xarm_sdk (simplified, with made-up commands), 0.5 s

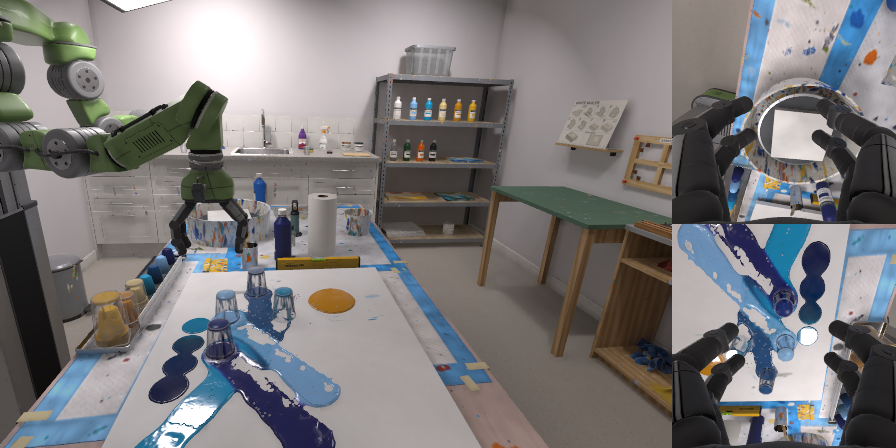R 560 -421 294, 0 0 -100, -100 0 0, 87, tips 19 -52 146, 18 52 146, -18 51 147, -18 -51 147. L 378 637 299, 0 -1 -100, 97 25 0, 61, tips 18 39 147, 18 -38 147, -18 -38 147, -18 39 147. Base. Camera 684 -1115 559, 16 94 -31, 99 -16 3
right.set_servo_cartesian([560.0, -421.0, 293.8, 179.9, -0.2, -90.2])
right.set_gripper_position(588)
right.move_thumb(18.5, -51.6, 146.3)
right.move_index(18.4, 51.6, 146.4)
right.move_middle(-18.4, 51.3, 147.0)
right.move_ring(-18.4, -51.3, 146.6)
left.set_servo_cartesian([377.6, 637.4, 298.5, -179.9, 0.3, 104.6])
left.set_gripper_position(412)
left.move_thumb(18.3, 38.7, 146.6)
left.move_index(18.4, -38.5, 146.8)
left.move_middle(-18.4, -38.4, 146.6)
left.move_ring(-18.4, 38.9, 146.8)
base.move(0.0, 0.0, 0.0)

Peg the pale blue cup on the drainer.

right.set_servo_cartesian([559.9, -406.0, 274.5, 179.9, 0.0, -90.2])
right.set_gripper_position(454)
right.move_thumb(18.5, -39.5, 146.3)
right.move_index(18.4, 39.6, 146.3)
right.move_middle(-18.4, 40.3, 147.0)
right.move_ring(-18.4, -39.2, 146.6)
left.set_servo_cartesian([378.0, 633.8, 300.9, -179.9, 0.1, 104.6])
left.set_gripper_position(415)
left.move_thumb(18.2, 38.9, 146.6)
left.move_index(18.4, -39.5, 146.9)
left.move_middle(-18.4, -38.7, 146.6)
left.move_ring(-18.4, 39.3, 146.8)
